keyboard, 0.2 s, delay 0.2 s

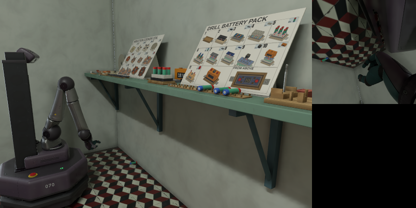R -453 630 1586, 45 25 85, -61 79 9, 14, tips 16 26 124, 15 67 126, 6 44 74, -10 40 66, -21 39 60. Base. Camera 907, 0 19 98, 100 0 0

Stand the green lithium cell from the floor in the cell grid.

> d19 f22 w19 k8 q3 l6 x1
